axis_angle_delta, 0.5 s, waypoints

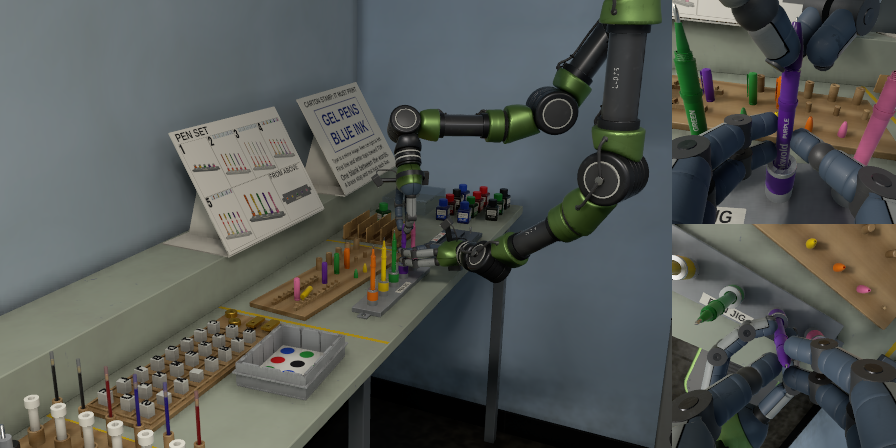R 532 78 993, 6 -8 -100, 58 -81 10, 0, tips 0 -10 145, 12 9 147, -12 6 146. L 529 79 924, 98 -1 -17, -1 -100 0, 7, tips 0 12 146, 12 -12 146, -12 -11 147. Base. Camera -95 1711 1545, 42 -85 -30, -90 -44 0

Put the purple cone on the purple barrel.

right position: 0.0 0.4 0.0; rotation: 0.08 0.00 -1.00 69.4; gripper: 0.0; thumb: 0.0 0.2 -0.1; index: 0.0 -0.5 -0.2; middle: 0.0 0.1 0.1
left position: 0.0 0.0 0.0; gripper: 0.0; thumb: 0.0 -0.3 -0.2; index: 0.0 0.3 -0.1; middle: 0.0 0.3 -0.1
base: 0.0 -0.1 0.0
